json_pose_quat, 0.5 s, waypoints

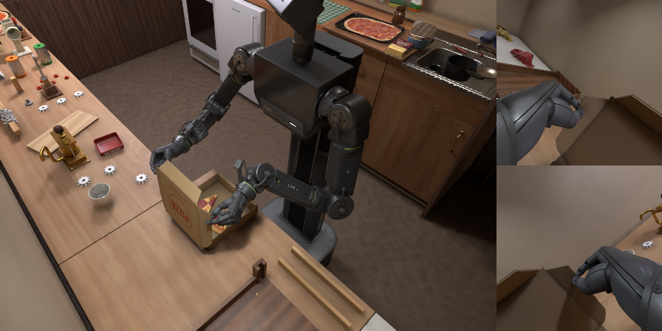R 536 -128 191, 67 72 -18, 74 -67 7, 0, tips 13 40 102, 14 49 104, 5 37 56, -8 34 51, -18 33 46. L 525 115 188, 85 -45 -27, -48 -88 -4, 0, tips 12 -44 100, 13 -51 106, 5 -38 52, -8 -36 47, -18 -35 43. Base. Camera 803 592 970, -46 -51 -73, -74 67 -1
{"right": {"position": [0.536, -0.128, 0.191], "rotation": [0.235, -0.692, -0.330, -0.597], "gripper": 0.000, "thumb": [0.013, 0.040, 0.102], "index": [0.014, 0.049, 0.104], "middle": [0.005, 0.037, 0.056], "ring": [-0.008, 0.034, 0.051], "little": [-0.018, 0.033, 0.046]}, "left": {"position": [0.525, 0.115, 0.188], "rotation": [0.133, 0.768, -0.211, 0.589], "gripper": 0.000, "thumb": [0.012, -0.044, 0.100], "index": [0.013, -0.051, 0.106], "middle": [0.005, -0.038, 0.052], "ring": [-0.008, -0.036, 0.047], "little": [-0.018, -0.035, 0.043]}, "base": [0.000, 0.000, 0.000]}

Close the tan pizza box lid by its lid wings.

{"right": {"position": [0.525, -0.120, 0.189], "rotation": [0.150, -0.730, -0.216, -0.630], "thumb": [0.017, 0.066, 0.085], "index": [0.019, 0.020, 0.087], "middle": [0.005, 0.037, 0.053], "ring": [-0.008, 0.034, 0.048], "little": [-0.018, 0.034, 0.044]}, "left": {"position": [0.512, 0.102, 0.187], "rotation": [0.105, 0.772, -0.170, 0.603], "thumb": [0.020, -0.068, 0.083], "index": [0.021, -0.016, 0.087]}}
